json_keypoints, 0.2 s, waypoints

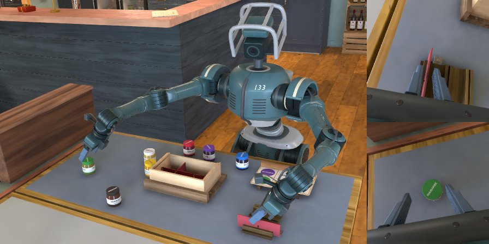R 677 -399 95, 14 -57 -81, -97 -22 -1, 69. L 615 325 58, 12 -59 -80, -98 -20 0, 20. Base. Camera 1530 836 840, -70 -59 -40, -63 78 -5
{"right": {"points": [660.4, -331.5, 192.1, 720.5, -389.5, 95.0, 633.4, -409.3, 94.0]}, "left": {"points": [600.0, 395.9, 153.6, 595.4, 321.2, 57.7, 634.3, 329.3, 57.8]}, "base": [0.0, 0.0, 0.000]}

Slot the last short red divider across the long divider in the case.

{"right": {"points": [658.6, -330.9, 190.9, 719.6, -388.8, 94.3, 632.7, -409.6, 93.3]}, "left": {"points": [602.2, 383.0, 142.4, 597.5, 308.4, 46.4, 637.2, 316.8, 46.5]}, "base": [-0.2, -0.3, 0.000]}
